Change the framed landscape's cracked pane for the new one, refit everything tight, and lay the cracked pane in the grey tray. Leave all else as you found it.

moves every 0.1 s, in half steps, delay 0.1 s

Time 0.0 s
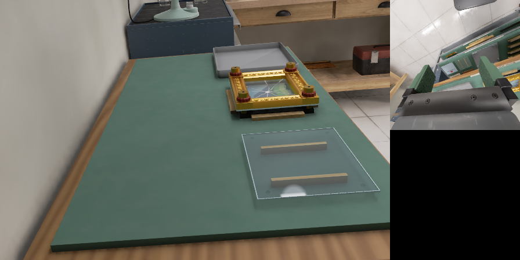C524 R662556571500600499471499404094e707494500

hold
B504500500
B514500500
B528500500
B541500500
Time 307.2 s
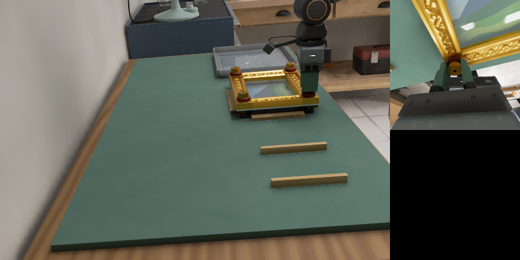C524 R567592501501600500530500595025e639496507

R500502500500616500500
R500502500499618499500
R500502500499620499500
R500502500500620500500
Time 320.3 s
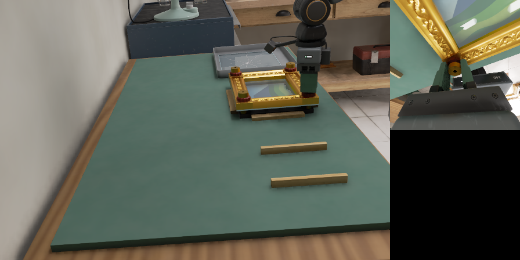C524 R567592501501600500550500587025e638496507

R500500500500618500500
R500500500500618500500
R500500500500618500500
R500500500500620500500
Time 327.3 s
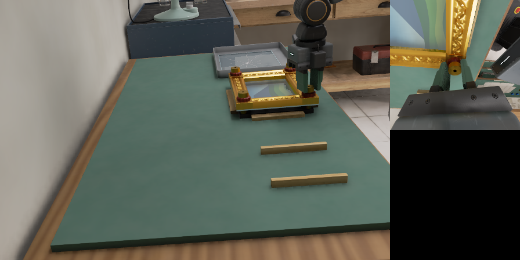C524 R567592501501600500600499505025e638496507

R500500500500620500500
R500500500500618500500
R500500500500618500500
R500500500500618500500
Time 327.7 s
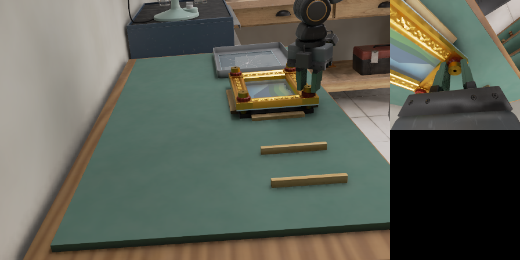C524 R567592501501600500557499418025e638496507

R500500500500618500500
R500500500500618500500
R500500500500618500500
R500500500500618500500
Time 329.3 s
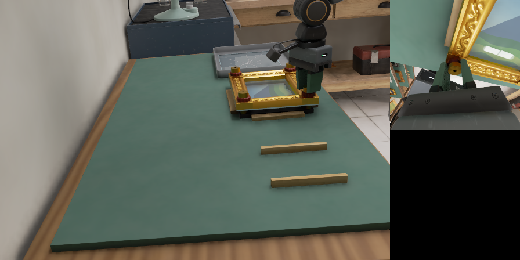C524 R567592501501600500467501594025e638496507

hold
hold
R500500500
hold
hold
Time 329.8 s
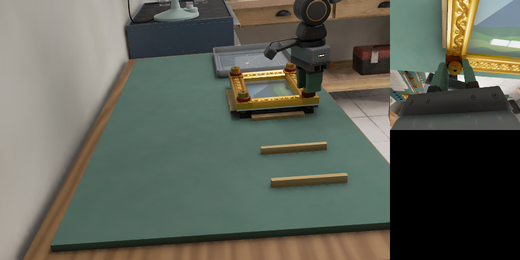C524 R567592501501600500471501596031e638496507

R500500500500450500500
R500500500500400500500
R500500500500384500500
R500502500500382500500
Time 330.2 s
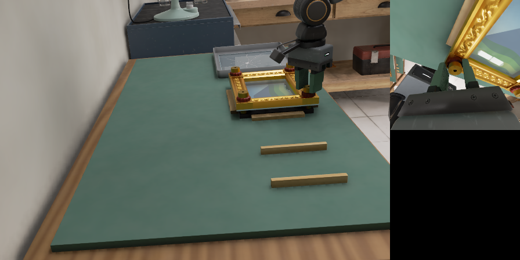C524 R567592501501600500422501563031e638496507

R500502500500382500500
R500500500500382500500
R500500500500382500500
R500500500500382500500
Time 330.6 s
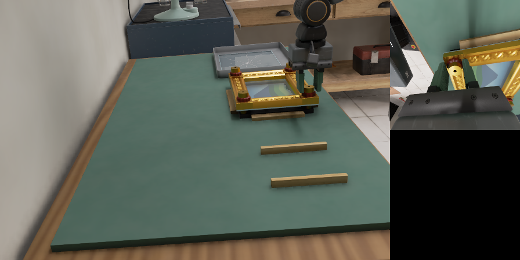C524 R567592501501600500402501478031e638496507

R500500500500384500500
R501500501500384500500
R501500501500382500500
R500500500500382500500
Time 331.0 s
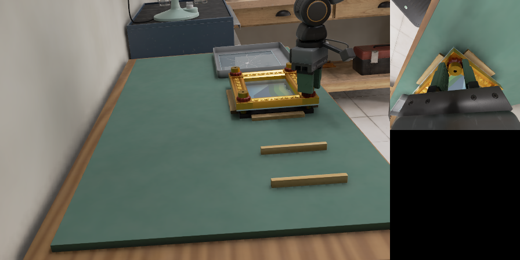C524 R568592501501600500456500410031e639496507

R500500500500382500500
R500500500500392500469
R500500500500432500500
R500500500500478500500
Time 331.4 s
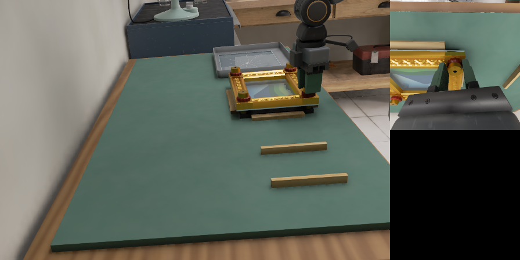C524 R568593501501600500528499404031e638496507

R500500500500496500500
hold
hold
R500500500500508500500
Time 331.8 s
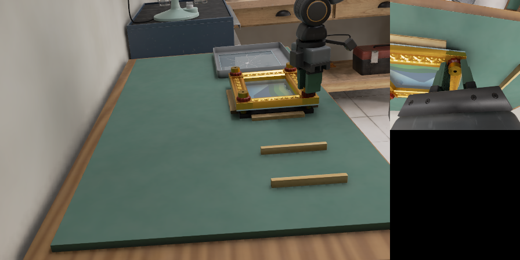C524 R568593501501600500529499404025e638496507

R500500500500550500500
R500500500500594500500
R500500500500614500500
R500500500500616500500
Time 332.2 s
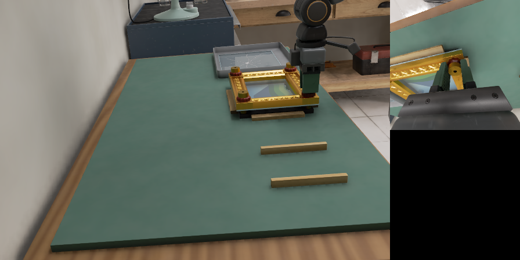C524 R568593501501600500472500404025e638496507

R500500500500616500500
R500500500499614499500
R500500500499618499500
R500500500500618500500
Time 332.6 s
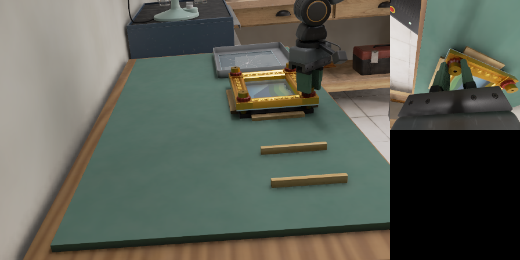C524 R567593501501600500408501461025e638496507

R500500500500616500500
R501500501500616500500
R501500501500618500500
R501500501500612500500
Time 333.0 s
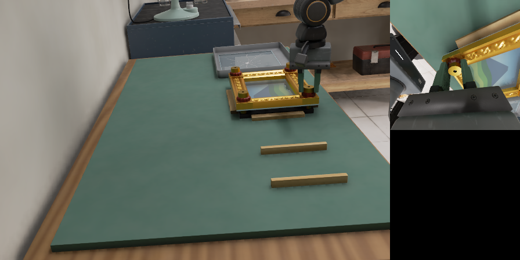C524 R567593501501600500411501546026e638496507

R500500500500570500500
R500500500500526500500
hold
hold
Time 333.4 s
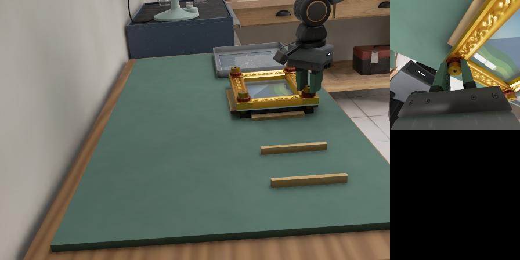C524 R567593501501600500429501571025e638496507

R500500500500502500518
hold
hold
hold
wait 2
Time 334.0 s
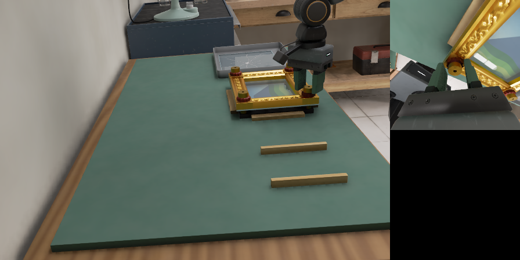C524 R567593501501600500430501571043e638496507

hold
hold
R500490500
R500476500
R498456504
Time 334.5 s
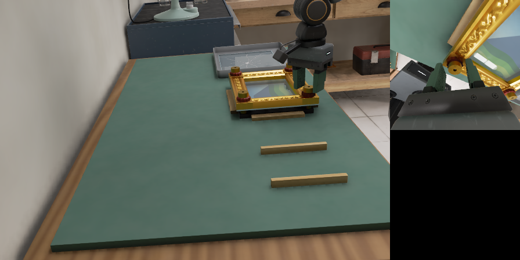C524 R567590501501600500430501571043e640496507

R494440508500500500536
R488430516
R483430523
R485444522
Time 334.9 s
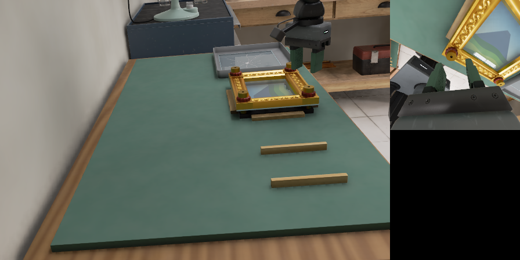C524 R565576504501600500430501571047e644495508

R488462516
R494482508
hold
R500500500
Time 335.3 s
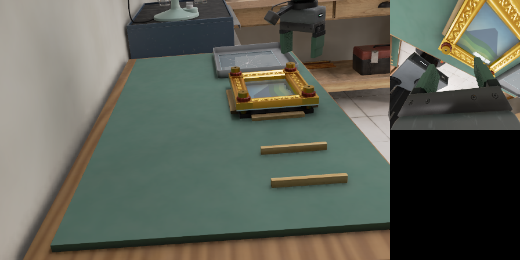C524 R563571506501600500430501571079e644495508

hold
hold
hold
hold
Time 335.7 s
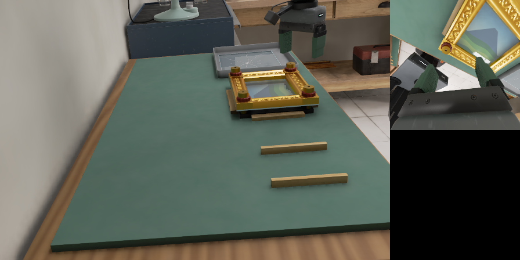C524 R563571506501600500430501571079e644495508

hold
hold
hold
hold
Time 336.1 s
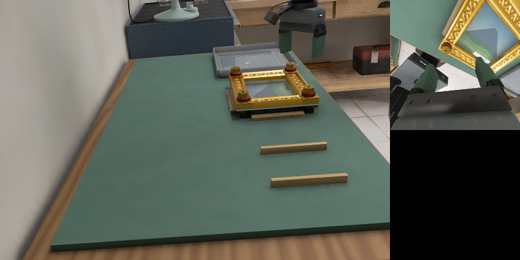C524 R563571506501600500430501571079e644495508

done
